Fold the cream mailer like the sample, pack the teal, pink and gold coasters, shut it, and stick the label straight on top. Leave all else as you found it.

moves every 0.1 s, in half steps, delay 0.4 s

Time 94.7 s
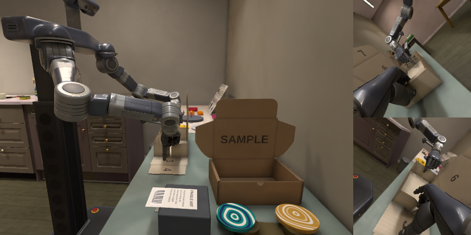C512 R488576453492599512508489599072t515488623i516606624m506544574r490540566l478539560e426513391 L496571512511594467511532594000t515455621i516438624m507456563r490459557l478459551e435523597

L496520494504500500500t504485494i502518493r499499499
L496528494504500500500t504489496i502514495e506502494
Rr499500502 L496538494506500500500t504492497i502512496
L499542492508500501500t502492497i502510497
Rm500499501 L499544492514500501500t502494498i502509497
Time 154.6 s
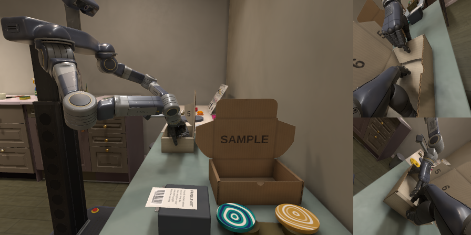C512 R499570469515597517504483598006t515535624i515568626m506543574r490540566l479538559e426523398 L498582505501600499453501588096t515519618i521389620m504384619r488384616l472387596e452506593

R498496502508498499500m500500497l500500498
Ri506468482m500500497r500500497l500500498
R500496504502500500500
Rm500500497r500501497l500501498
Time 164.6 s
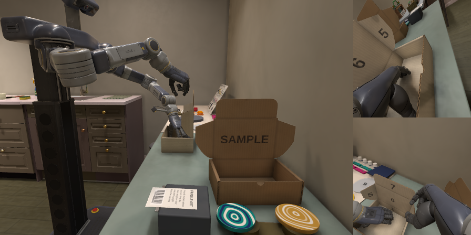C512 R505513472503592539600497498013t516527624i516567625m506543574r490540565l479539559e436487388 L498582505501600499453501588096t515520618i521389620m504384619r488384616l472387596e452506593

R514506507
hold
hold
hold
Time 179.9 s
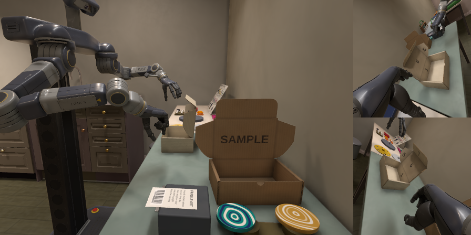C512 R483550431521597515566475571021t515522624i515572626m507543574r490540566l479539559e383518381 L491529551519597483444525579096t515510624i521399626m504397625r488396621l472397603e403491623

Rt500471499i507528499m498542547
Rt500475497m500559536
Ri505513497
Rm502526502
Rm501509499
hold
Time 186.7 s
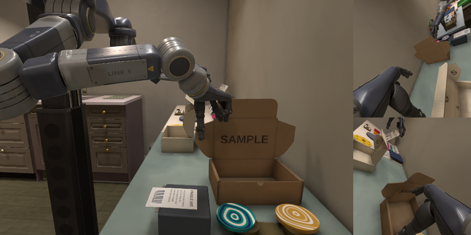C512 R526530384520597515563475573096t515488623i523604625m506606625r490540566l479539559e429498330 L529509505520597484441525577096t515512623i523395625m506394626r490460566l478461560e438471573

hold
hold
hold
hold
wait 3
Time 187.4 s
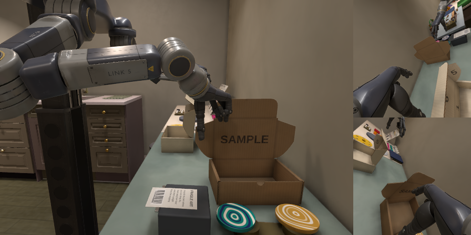C512 R526530384520597515563475573096t515488623i523604625m506606625r490540566l479539559e429498330 L529509505520597484441525577096t515512623i523395625m506394626r490460566l478461560e438471573

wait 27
Re503476486
Re506454474
Re508446473
Re507460480
hold
hold
hold
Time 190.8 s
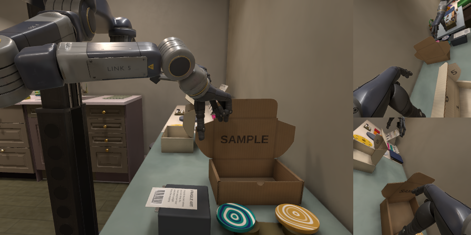C512 R526530384520597515563475573096t515488623i523604625m506606625r490540566l479539559e429493328 L529509505520597484441525577096t515512623i523395625m506394626r490460566l478461560e438471573

hold
hold
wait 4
R506522472496496506500
R512544445491494509500
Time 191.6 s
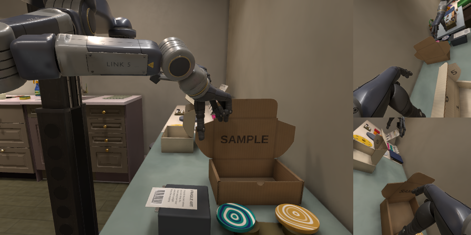C512 R526530384520597515563475573096t515488623i523604625m506606625r490540566l479539559e430488325 L529509505520597484441525577096t515512623i523395625m506394626r490460566l478461560e438471573

R515554435491492511500e526500502
R517554435489492511500
R517554437489492511500
R515554439489492511500
R514554441489492513500
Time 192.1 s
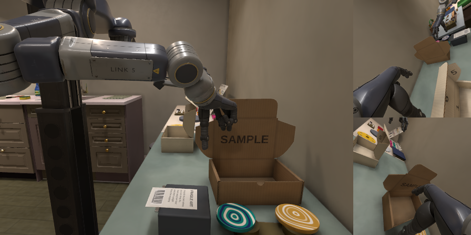C512 R527537377515598512562481576096t515488623i523604625m506606625r490540566l479539559e432489326 L529509505520597484441525577096t515512623i523395625m506394626r490460566l478461560e438471573

R516556445489492511500e550498508
R519562455491494507500e547508514
R518562467494498506500e541516517
R509540483e525512512
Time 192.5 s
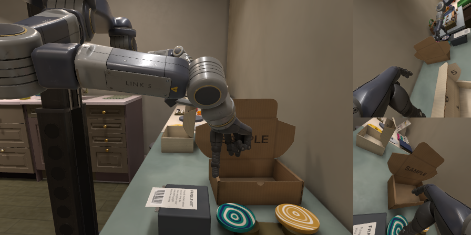C512 R531550361504600504558494581096t515488623i523604625m506606625r490540566l479539559e441490327 L529509505520597484441525577096t515512623i523395625m506394626r490460566l478461560e438471573

hold
hold
hold
hold
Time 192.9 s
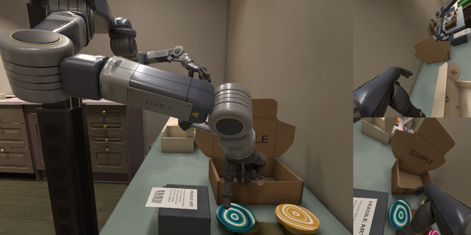C512 R535562354499600500556500583096t515488623i523604625m506606625r490540566l479539559e448491329 L529509505520597484441525577096t515512623i523395625m506394626r490460566l478461560e438471573

hold
R500498500
R500498500
hold
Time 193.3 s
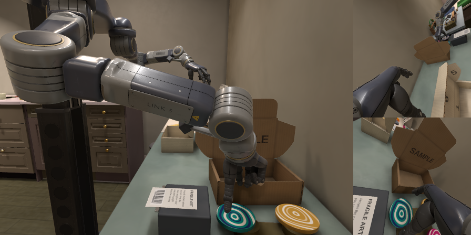C512 R535562354500600500556500583096t515488623i523604625m506606625r490540566l479539559e449492330 L529509505520597484441525577096t515512623i523395625m506394626r490460566l478461560e438471573

hold
hold
hold
hold
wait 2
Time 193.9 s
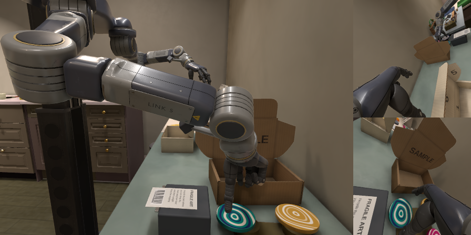C512 R535562354500600500556500583096t515488623i523604625m506606625r490540566l479539559e449492330 L529509505520597484441525577096t515512623i523395625m506394626r490460566l478461560e438471573

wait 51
R498502500
R500518500
R500536500
R498544500
R498540500
R498538502
R498534502
R498522500
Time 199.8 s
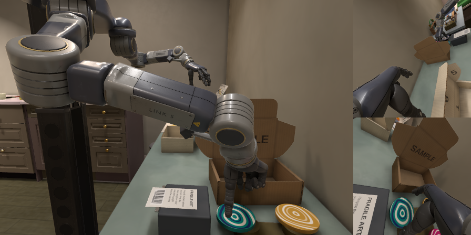C512 R535566354500600500556500583096t515488623i523604625m506606625r490540566l479539559e450494331 L529509505520597484441525577096t515512623i523395625m506394626r490460566l478461560e438471573

Re506496500
hold
Rt500509501i501496500m500496500
Ri501495500m500495500
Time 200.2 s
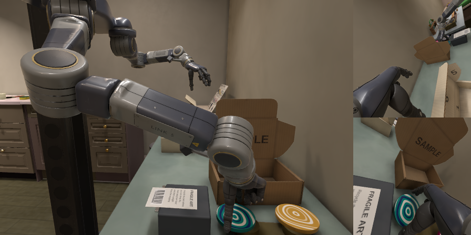C512 R535575354500600500556500583096t515488623i523604625m506606625r490540566l479539559e452498334 L529509505520597484441525577096t515512623i523395625m506394626r490460566l478461560e438471573

Rt500508501i501497500m500495500
Rt500504500i500502499m500495500
Rt500501501i500507498m500495500
Rm500495500
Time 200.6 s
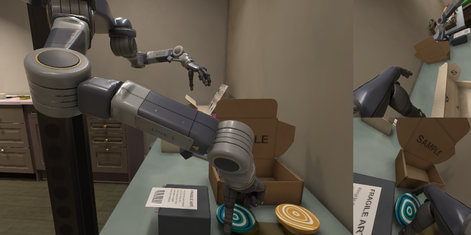C512 R535576354500600500556500583096t515490623i523603625m506605625r490540566l479539559e452498334 L529509505520597484441525577096t515512623i523395625m506394626r490460566l478461560e438471573

Rm500495500
Rt501500500m500495500
Rt500503500i500499500m500499500
Rt500511501i500496501m500497500r500500498l500500498
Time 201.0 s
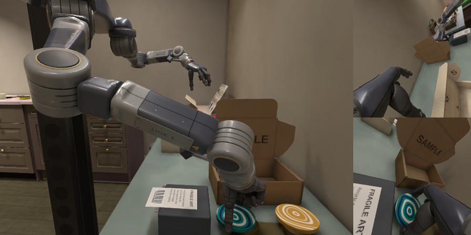C512 R535576354500600500556500583087t515496624i524598627m506599625r490540566l479539559e452498334 L529509505520597484441525577096t515512623i523395625m506394626r490460566l478461560e438471573

Rt500518502i500494502m500494500r500500497
Rt500518502i500496501m500491500l501500497
Rt500517501i500496501m500489500r500500497
Ri500494501r500500497l501501498
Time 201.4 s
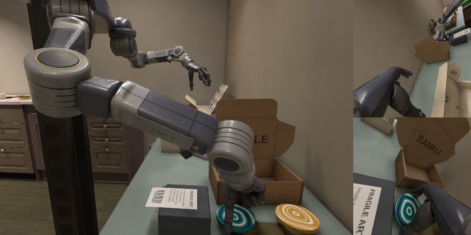C512 R536576354500600500556500583088t515495624i524602626m506595625r490540566l479539559e452498334 L529509505520597484441525577096t515512623i523395625m506394626r490460566l478461560e438471573

R498498502l500500498
R498490502r500500497l500500498
R498482500
R498472500i499496501r500501497l500501498
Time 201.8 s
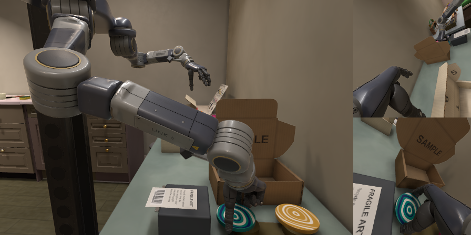C512 R535576353500600500556500583083t515499625i524599627m506596625r490540563l479539556e452498334 L529509505520597484441525577096t515512623i523395625m506394626r490460566l478461560e438471573

R498462500
R498450500
R498448500t499516501r500501498l500501498
R498466500
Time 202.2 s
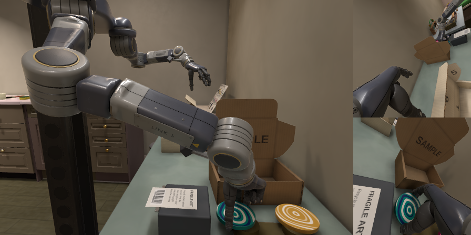C512 R535574354500600500556500583083t515499625i524597627m506596625r490540560l479540554e452497334 L529509505520597484441525577096t515512623i523395625m506394626r490460566l478461560e438471573

hold
Rr499501499
hold
hold
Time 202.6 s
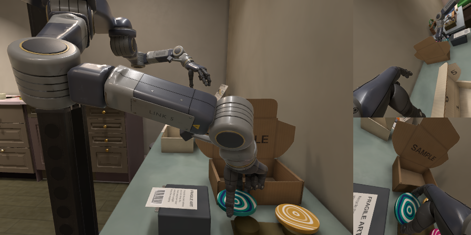C512 R535565354500600500556500583083t515499625i523598627m506596625r490541558l479541552e450493331 L529509505520597484441525577096t515512623i523395625m506394626r490460566l478461560e438471573

hold
R496498502
hold
hold
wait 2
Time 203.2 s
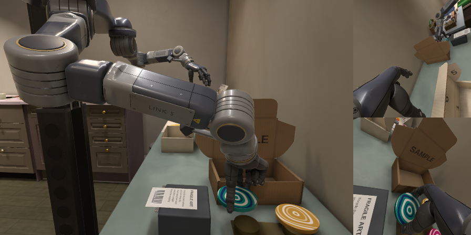C512 R536564354500600500556500583083t515499625i523598627m506596625r490542556l478541551e450493331 L529509505520597484441525577096t515512623i523395625m506394626r490460566l478461560e438471573

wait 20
Rt498516501i501496501m501489500r500501500
hold
hold
hold
Rt501516501i499496501
hold
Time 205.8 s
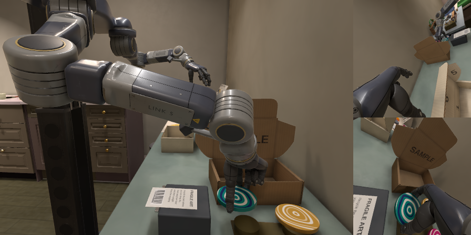C512 R535563354500600500556500583083t514499625i524598627m507596625r490542556l478541551e449493330 L529509505520597484441525577096t515512623i523395625m506394626r490460566l478461560e438471573

hold
hold
hold
Rt502516501m499489500
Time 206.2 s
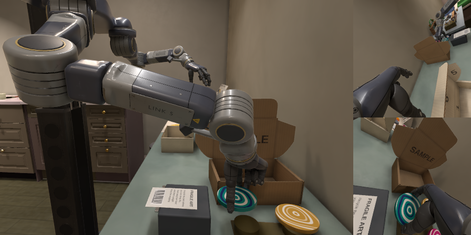C512 R535563354500600500556500583083t513499625i524598627m507596625r490543556l478541551e449493330 L529509505520597484441525577096t515512623i523395625m506394626r490460566l478461560e438471573

hold
hold
R479478516e481486489
R459458533500498500500e459478479
R446460548e451482480
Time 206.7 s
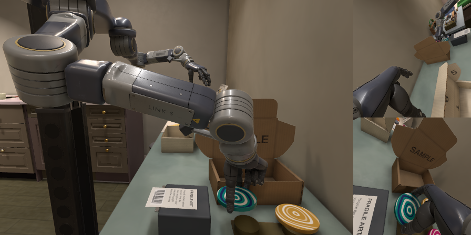C512 R535563354500600500556500583083t515499625i524598627m506596625r490543556l478541551e449493330 L529509505520597484441525577096t515512623i523395625m506394626r490460566l478461560e438471573

R439474560500498500500e453494488
R437488570500496500500e454498493
R436496575e460502497
R436500579502498500500e464500497
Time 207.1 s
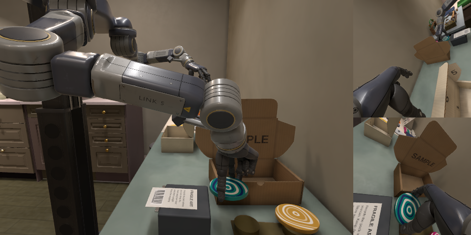C512 R530558358500600500555500583083t515499625i524598627m506596626r490543556l478541551e445490328 L529509505520597484441525577096t515512623i523395625m506394626r490460566l478461560e438471573

R438500582502498500500
R440500582500496500500
R444498584
R445498586502498500500
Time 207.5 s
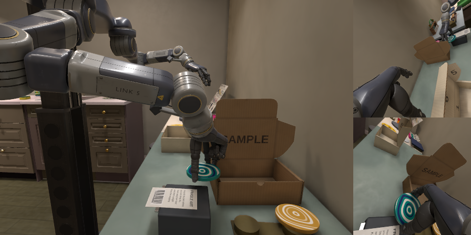C512 R515556376500600500554500584083t515499625i524598627m506596626r490543556l478541551e432489326 L529509505520597484441525577096t515512623i523395625m506394626r490460566l478461560e438471573

R449500588502498500500
R455500591500496500500
R461500591
R465500594t499516501m501489500
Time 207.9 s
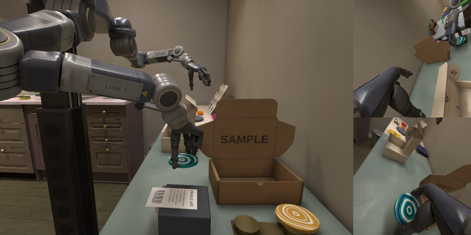C512 R504556392500600499552500585083t515499625i524598627m506596626r490543556l478541551e430490326 L529509505520597484441525577096t515512623i523395625m506394626r490460566l478461560e438471573

R469500596
R473498596502498500500
R477500599
R483500599500498500500
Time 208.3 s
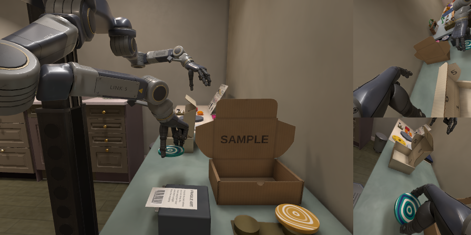C512 R495556412500600500550500586083t515499625i524598627m506596626r490543556l478541551e432496329 L529509505520597484441525577096t515512623i523395625m506394626r490460566l478461560e438471573

R489500599
R495502598
R499500598
R503500596
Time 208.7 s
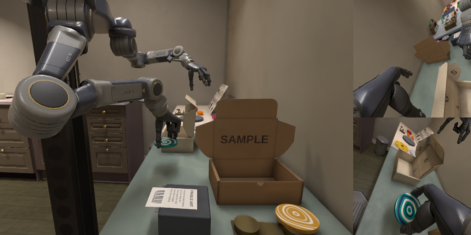C512 R489556433500600500549500587083t515499625i524598627m507596626r490543556l478541551e439509340 L529509505520597484441525577096t515512623i523395625m506394626r490460566l478461560e438471573

R505500595502498498500e502544610
R510504585e505530597
R513506573500500498500e537506565
R519504570500500498500
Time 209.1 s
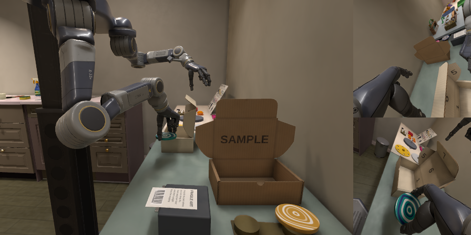C512 R489557457499600500549501587083t515499625i524598627m507596626r490543556l478541551e448525365 L529509505520597484441525577096t515512623i523395625m506394626r490460566l478461560e438471573

R528504578
R532508587
R530520582t501516501i499496501
R527534570
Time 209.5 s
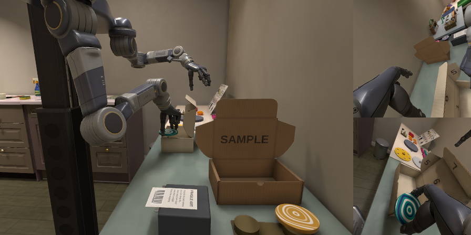C512 R491558473499600499549501587083t515499625i524598627m507596626r490543556l478541551e451529379 L529509505520597484441525577096t515512623i523395625m506394626r490460566l478461560e438471573

R524554554
R519564538
R513556517
R506542504
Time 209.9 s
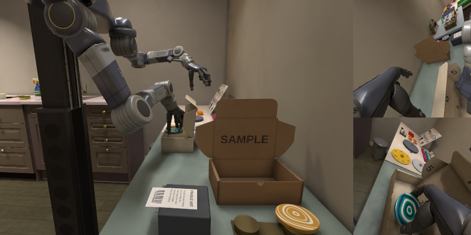C512 R498564492499600499548501588083t515499625i524598627m507596626r490543556l478541551e469522393 L529509505520597484441525577096t515512623i523395625m506394626r490460566l478461560e438471573

R502538498
R500532498e502500502
R500516498
Rm500490500
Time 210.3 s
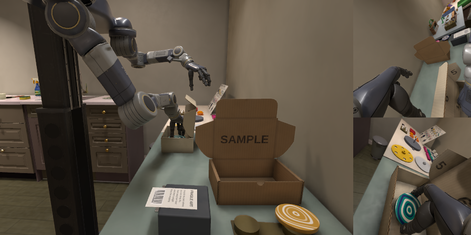C512 R500575497500600499548501588083t515499625i524598627m507596626r490543556l478541551e470521398 L529509505520597484441525577096t515512623i523395625m506394626r490460566l478461560e438471573

hold
hold
hold
hold
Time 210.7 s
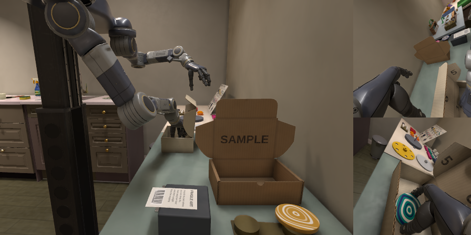C512 R500580498500600500548500588083t515499625i524598627m507596625r490543556l478541551e470522398 L529509505520597484441525577096t515512623i523395625m506394626r490460566l478461560e438471573

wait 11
Rt499516501i500496501m500489500
Rt499515501m500490500
Rt499506501i500498500m500496500
R498500498t500499500i500501500m500501500
R498498498t500498500i500502499m500502500
R498496498t501498500m500504500
R498494498t501498500m500505500
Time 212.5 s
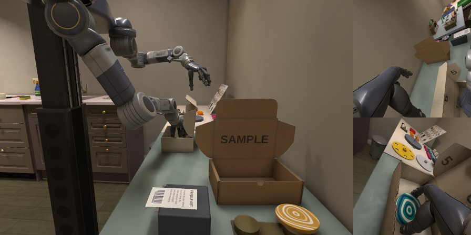C512 R501580498501600501548499588083t515499625i524598627m506596625r490543556l478541551e470522398 L529509505520597484441525577096t515512623i523395625m506394626r490460566l478461560e438471573

R500492498t500493499i500505499m500509500r500498502l500499502
R500488498t500492498i500509497r500499504l501498505
R498480498t500495499l500499504
R498462498r500499506
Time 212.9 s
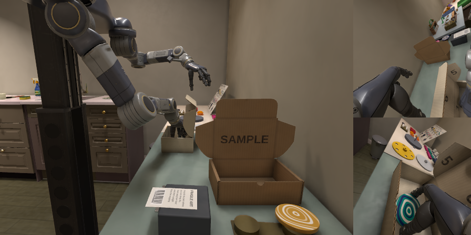C512 R500580498500600500548500588088t515494625i524596627m506599625r490543556l478541551e470522398 L529509505520597483441525577096t515512623i523395625m506394626r490460566l478461560e438471573

R498442498l500500502
R495426492r500499505
R489414485r500500502
R481434458500506500500r500500502l501500502e494504469
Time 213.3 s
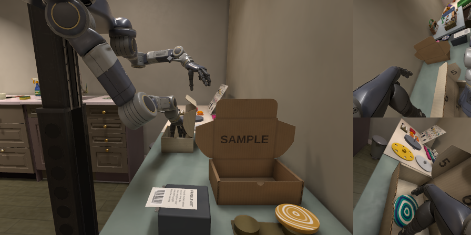C512 R500577497500600500548500588096t515488623i523601626m506606625r490541560l478540555e470522398 L529509505520597484441525577096t515512623i523395625m506394626r490460566l478461560e438471573

R471470426500514500500
R465492405498518502500
R463496401498518502500l500500501
R470496422500516500500
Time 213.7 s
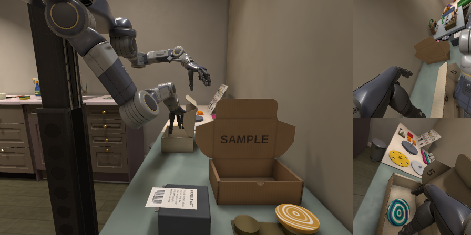C512 R499561495501600500549499587096t516488623i523601626m506606625r490540565l478540557e472520396 L529509505520597483441525577096t515512623i523395625m506394626r490460566l478461560e438471573

R480496448500512500500
R485500463498508500500e442512496
R487502465498506500500l501499501e429512509
R490496469500506500500e392516544
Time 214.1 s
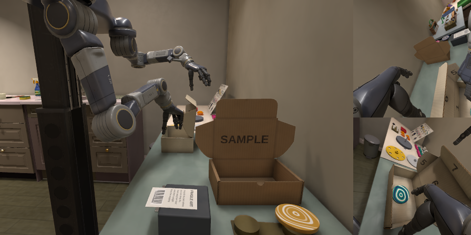C512 R493558476500600500560500580096t516488623i523601626m506606625r490540566l478540559e456528384 L529509505520597483441525577096t515512623i523395625m506394626r490460566l478461560e438471573

R489492465500508500500e357506586
R484496445500512500500e344486597
R482500424498514500500e364470576
R485502411498516500500
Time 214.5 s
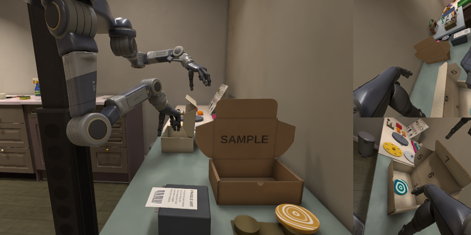C512 R490557467500600501565499576096t516488623i523601626m506606625r490540566l479539560e432533387 L529509505520597483441525577096t515512623i523395625m506394626r490460566l478461560e438471573

R493500401498520500500
R500500398498522500500
R504498398498522500500
R503498426500516500500
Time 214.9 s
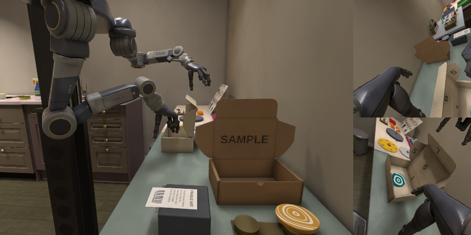C512 R487557455500600501571500570096t516488623i523601626m506606625r490540566l479539560e407530401 L528509505520597483441525577096t515512623i523395625m506394626r490460566l478461560e438471573

R500498468
hold
hold
R498500498
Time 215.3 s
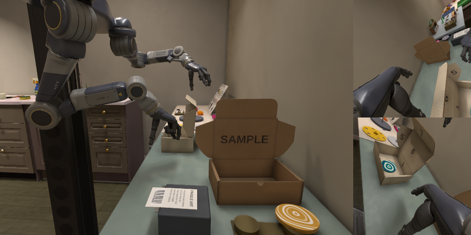C512 R488557434500600500582500558096t516488623i523601626m506606625r490540566l479539560e394524408 L529509505520597484441525577096t515512623i523395625m506394626r490460566l478461560e439471573

hold
hold
hold
hold
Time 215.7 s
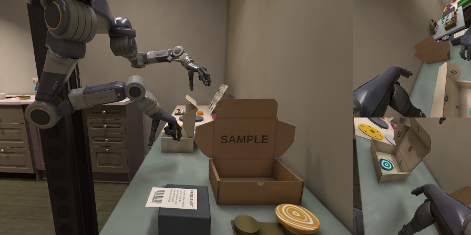C512 R488557432500600500582500557096t516488623i523601626m506606625r490540566l479539560e394523408 L529509505520597483441525577096t515512623i523395625m506394626r490460566l478461560e439471573

R505498458500510500500e501498514
R512498417500518500500e505498520
R519498401500522500500e519506515
R527498402500522500500e534516507
R533500404500520500500e546522497
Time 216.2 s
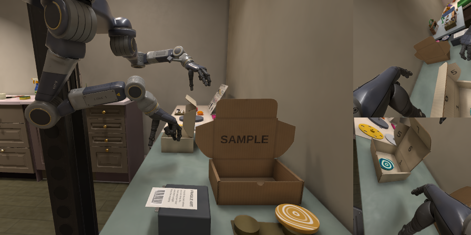C512 R489557429500600500584500555096t516488623i523601626m506606625r490540566l479539560e394523410 L529509505520597483441525577096t515512623i523395625m506394626r490460566l478461560e439471573

R537500406500520500500
R541498409500522500500
R543498409500522500500
R545500411498520500500
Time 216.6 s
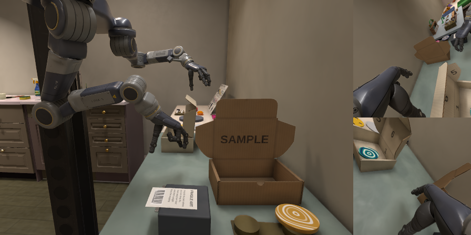C512 R495557408500600500591500541096t516488623i523601626m506606625r490540566l479539560e400526411 L529509505520597484441525577096t515512623i523395625m506394626r490460566l478461560e439471573

R549500413498520500500
R552498416500520500500
R558498420500520498500
R562498422500520498500
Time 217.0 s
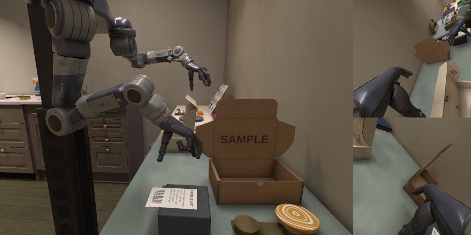C512 R503556391500600500596500527096t516488623i523601626m506606625r490540566l479539560e410530408 L529509505520597484441525577096t515512623i523395625m506394626r490460566l478461560e438471573

R562498422500520500500
R562498422498520500500
R564498425498520498500
R566498427500520498500
